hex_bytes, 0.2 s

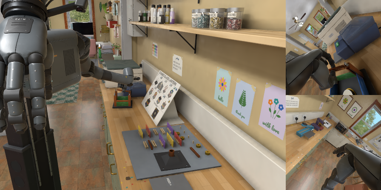R -161 130 333, -1 100 0, 19 1 -98, 96, tips 17 -13 122, 29 106 123, 6 107 125, -18 107 121. L -163 565 1742, -18 98 9, 35 15 -92, 0, tips 17 -35 107, 25 -55 109, 6 -45 63, -13 -42 57. Base. Camera 660, 0 32 95, 100 0 0

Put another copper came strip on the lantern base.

80080080080080080000080080080080080080080080080080080080080C80D878800800800FEF800800800800800800800800800800800800800800800
